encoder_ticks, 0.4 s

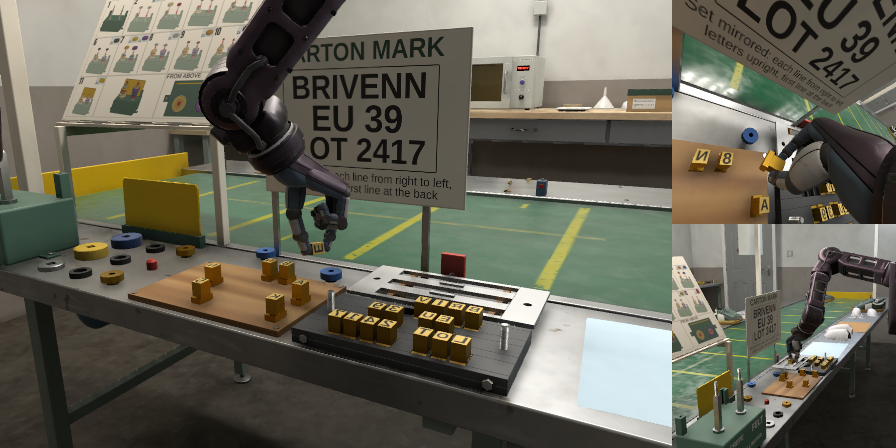R joints 107 9 -136 112 -118 71 -37, 473 -47 64, -1 1 -100, 85 -53 -1, 6, tips 13 26 105, 13 51 106, 6 37 61, -9 34 54, -18 33 49. Torso joints 616. Base. Camera -54 -371 242, 84 48 -24, 49 -87 -1
3269,2155,501,3321,704,2852,1630,6,13,26,105,13,51,106,6,37,61,-9,34,54,-18,33,49,616,0,0,2048

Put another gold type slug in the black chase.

3237,2288,531,3380,491,2762,1374,0,13,29,104,14,49,105,6,37,60,-9,34,54,-18,32,50,615,0,0,2048
